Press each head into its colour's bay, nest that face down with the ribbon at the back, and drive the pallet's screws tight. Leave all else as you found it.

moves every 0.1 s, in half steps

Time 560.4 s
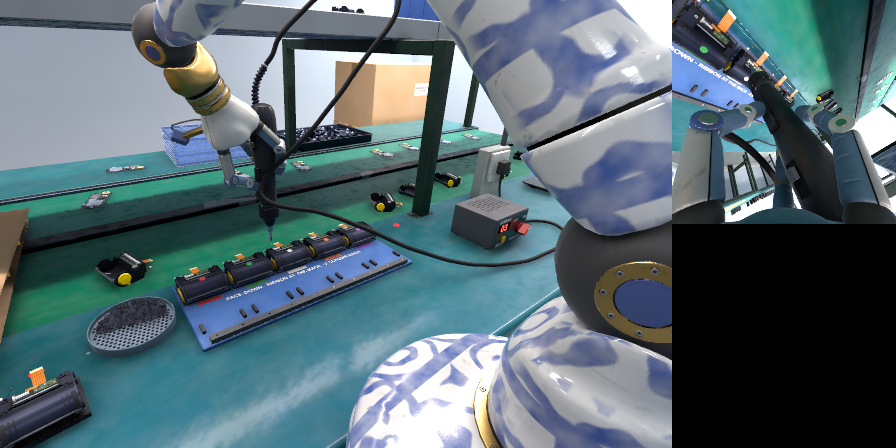C526 R468550402536583543543444571037t500468645i518513648m478511648e509466335

R518490475
R536484447
R553486424
R560498416
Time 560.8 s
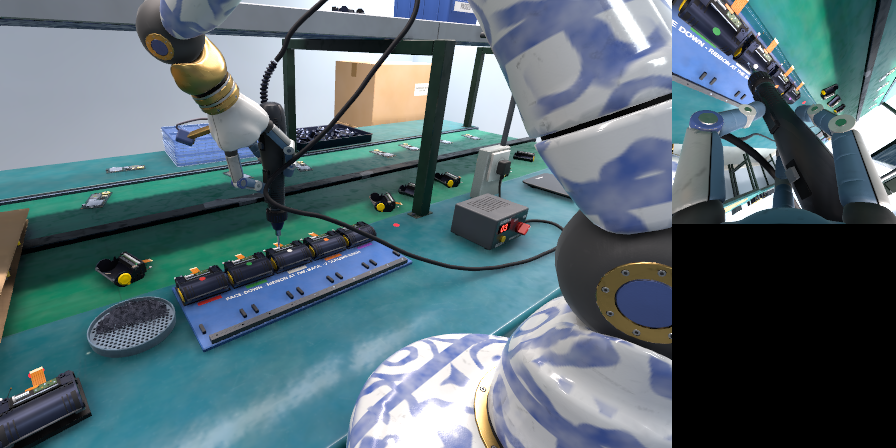C526 R474548392536583543543444571037t500468645i518512648m478511648e514459329

R559510420
R553516428
R546522439
R538524447
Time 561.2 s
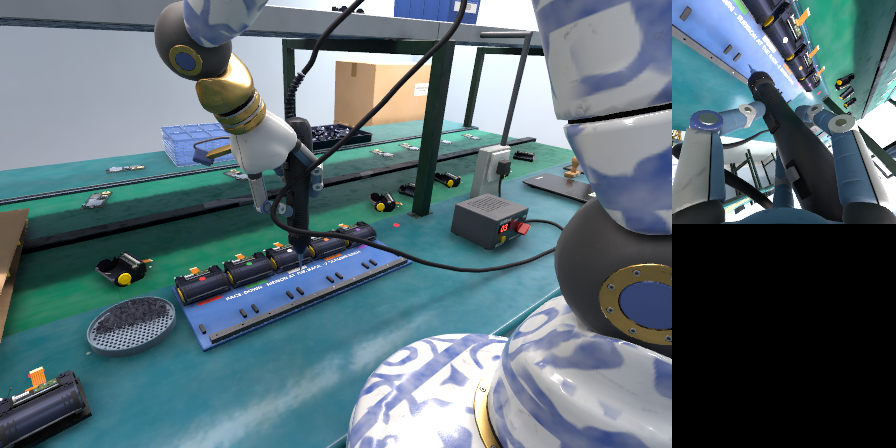C526 R486552378536582544542444571037t500468645i518512648m478511648e522452320

R529520460
R518512475498502500500
R509504487
hold
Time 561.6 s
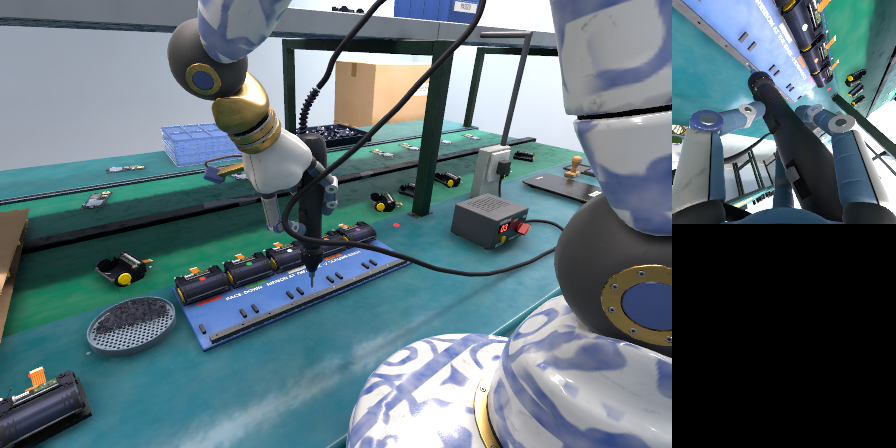C526 R490555372536583543543444571037t500468645i518512648m478511648e524451317

R500498498
hold
hold
hold
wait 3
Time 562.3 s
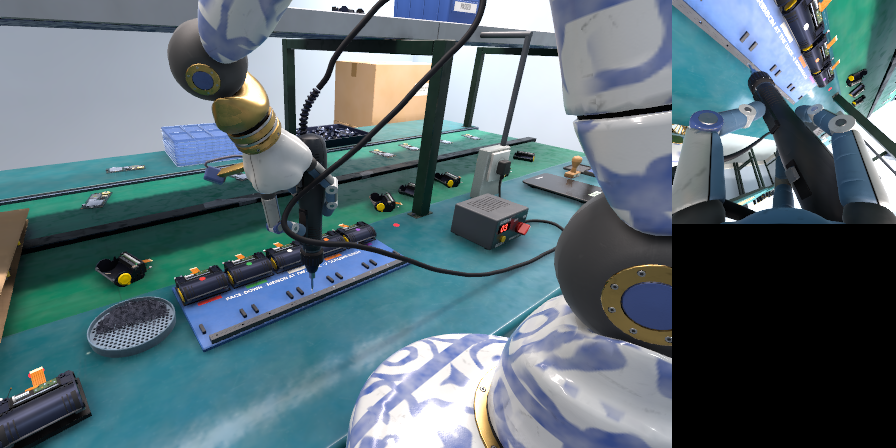C526 R490555371536583542543445571037t500468645i518512648m478511648e524451317

R496492500500500496500
R492486501
R490488501502500496500
R492494501502500496500
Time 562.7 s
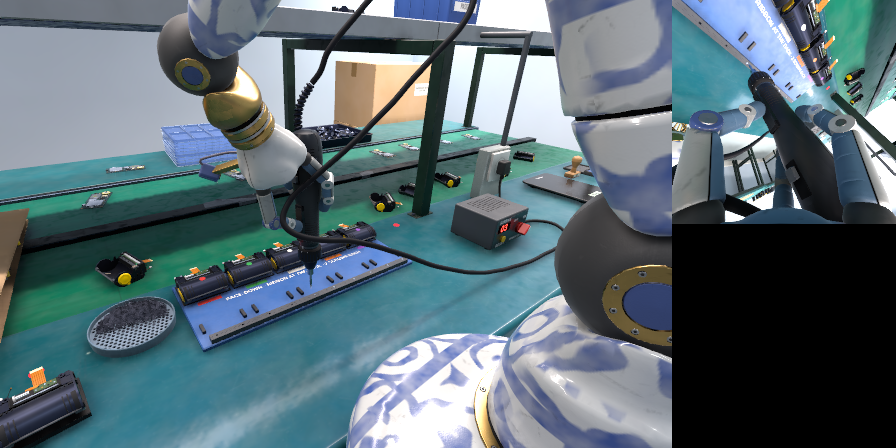C526 R489554372538582543542444571037t500468645i518512648m478511648e523451317

R496498500
hold
R502498500500498498500
hold
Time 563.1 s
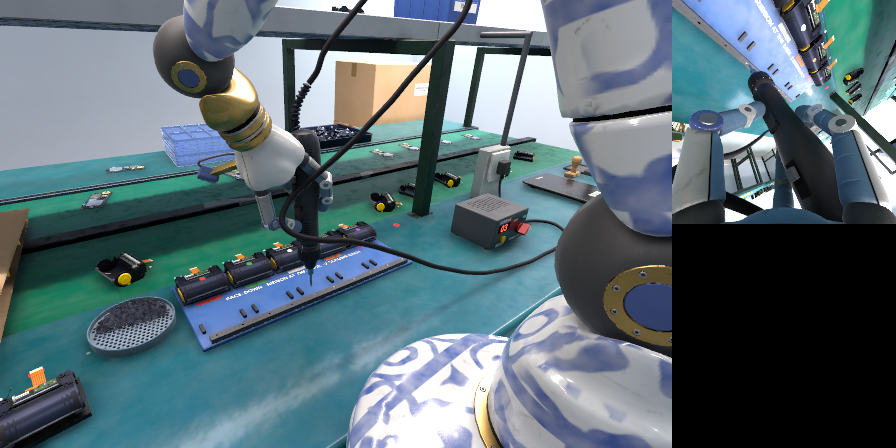C526 R489554372539581543541443571037t500468645i518512648m478511648e522452318

hold
R500496498
hold
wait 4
R500504498
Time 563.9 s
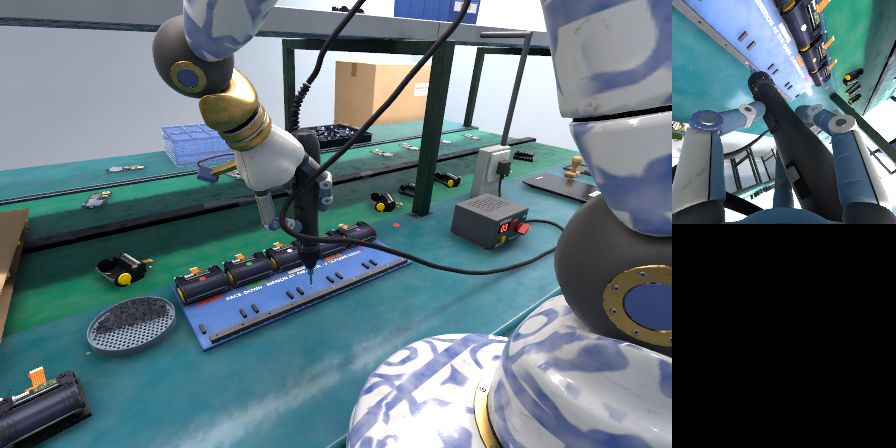C526 R489554372539581543541443571037t500468645i518512648m478511648e522452318

R502510496e499504510
R502512498
R502508500
R500506498
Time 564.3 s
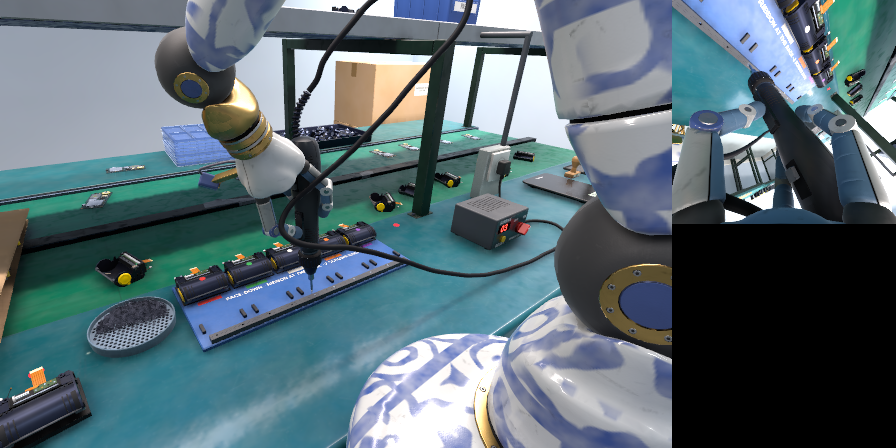C526 R489556371539581543541443571037t500468645i518512648m478511648e521452319

R500506498
hold
hold
hold
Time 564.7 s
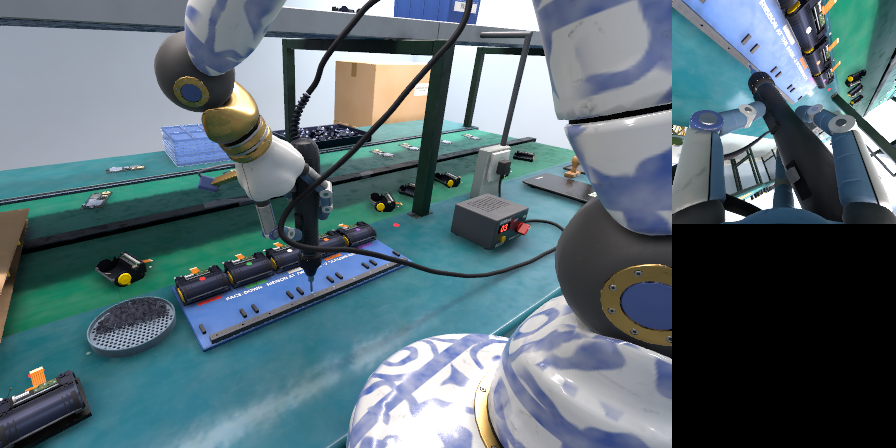C526 R489557371539581543541443571037t500468645i518513648m478511648e521453320

hold
R498484504
R493468513
R478456532
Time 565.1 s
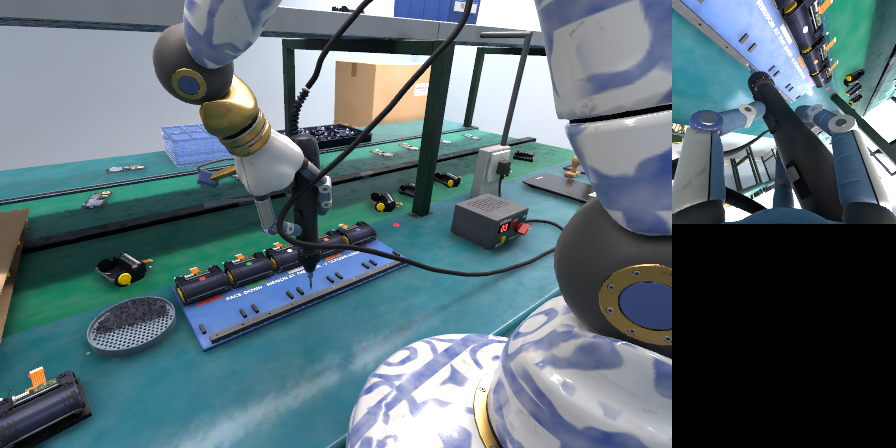C526 R488554372539581543540443571037t500468645i518513648m478511648e522452319

R461456551502498502500
R451462568
R447472574502498500500
R445484574
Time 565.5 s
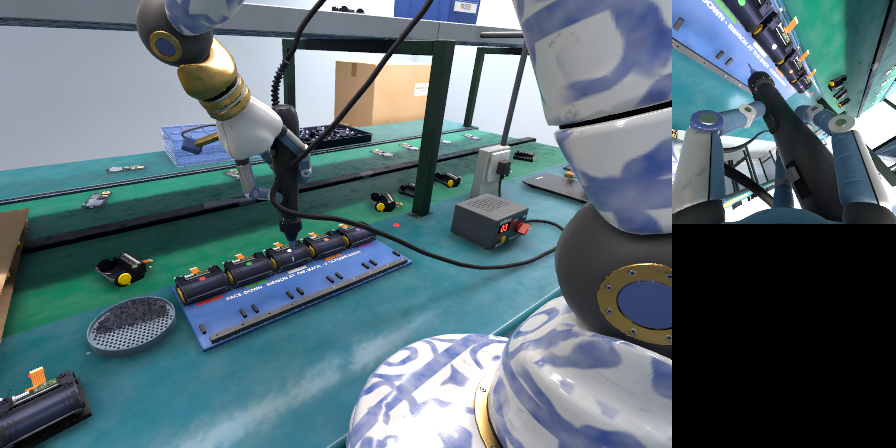C526 R480548383538582544541443571037t500468645i518513648m478511648e518456325

R447494572502498500500
R454500563
R465508549502498500500
R476510532
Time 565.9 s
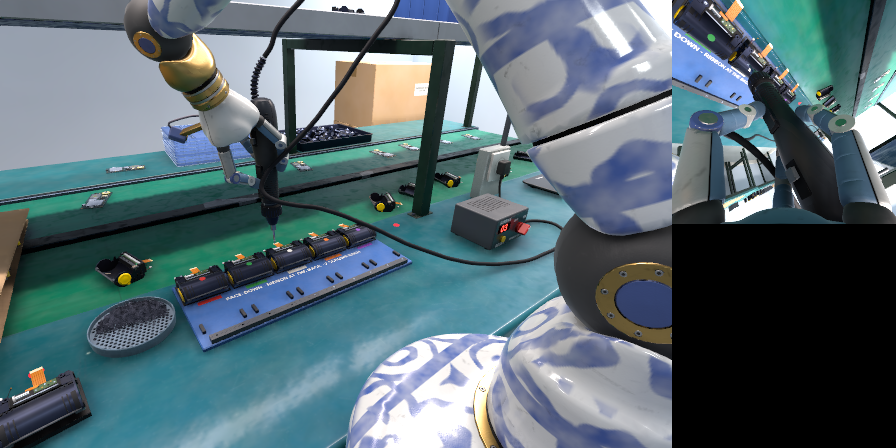C526 R470547397538582544540443572037t500468645i518512648m478511648e510464333

R485510519
R493504509
hold
hold
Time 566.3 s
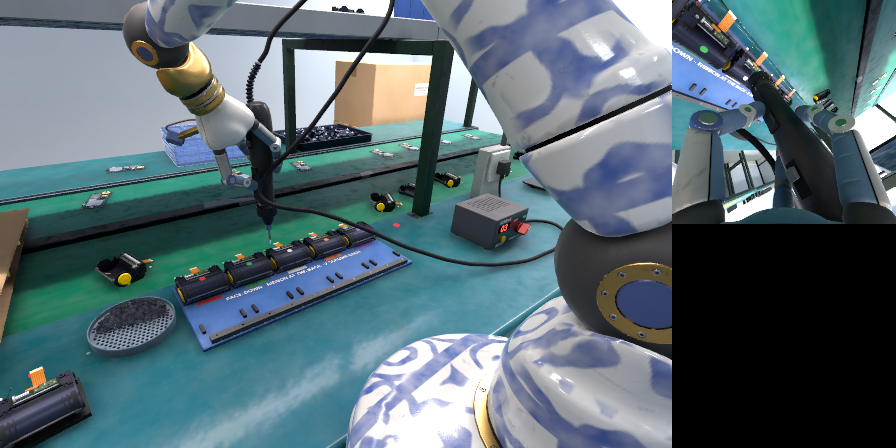C526 R467549401537581544540443572037t500468645i518512648m478511648e508466334

hold
hold
hold
hold
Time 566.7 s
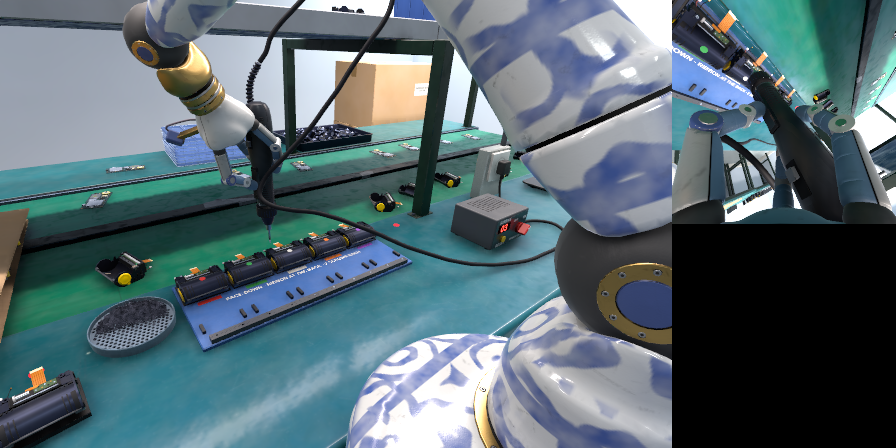C526 R467549401537581545540443571037t500468645i518512648m478511648e508466334

hold
hold
hold
hold
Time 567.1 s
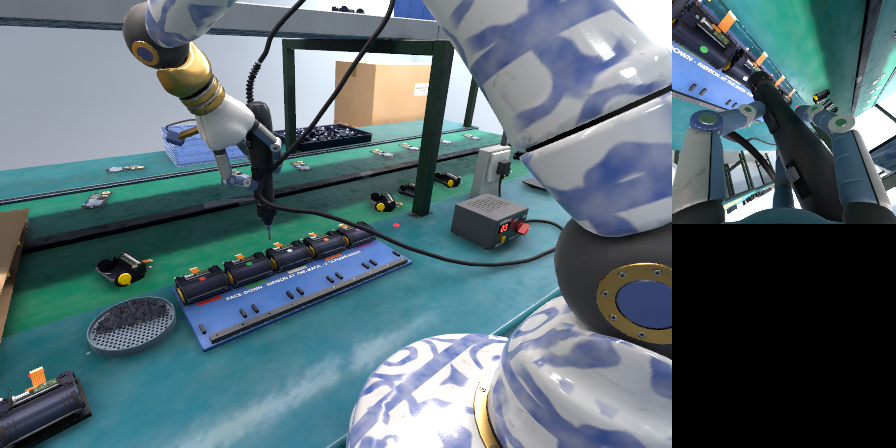C526 R467549401537581545540443571037t500468645i518512648m478511648e508466334

hold
hold
hold
R518490475
R538484447
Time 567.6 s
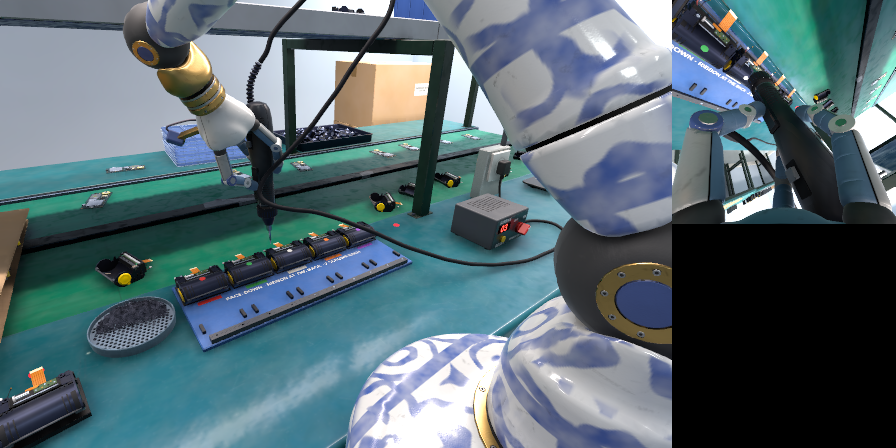C526 R468549400537581544540443572037t500468645i518512648m478511648e509465333

R555486426
R558498418
R557510422e543464461
R553516428
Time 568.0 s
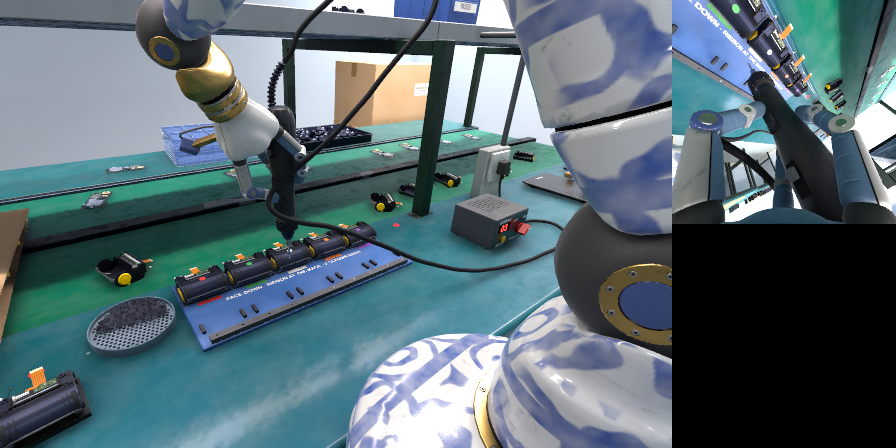C526 R478548386537581545540442571037t500468645i518512648m478511648e518455323

R546522439
R536524447498502498500
R527520460
R518512475
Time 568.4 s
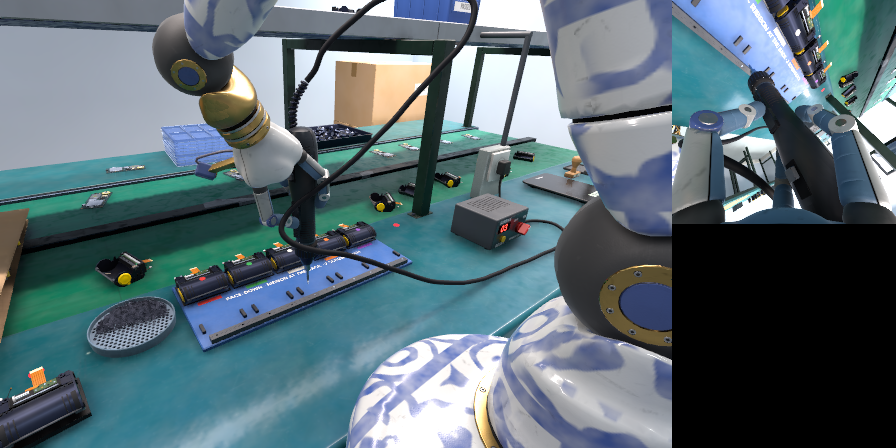C526 R488554373537581545540442571037t500468645i518512648m478511648e523452318

R511504487
hold
hold
hold
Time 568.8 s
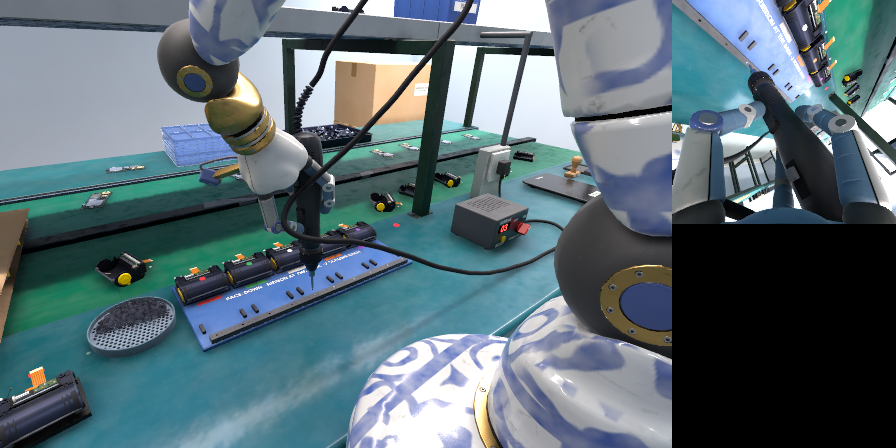C526 R490555371538581544540442571037t500468645i518512648m478511648e523451318

hold
hold
hold
hold
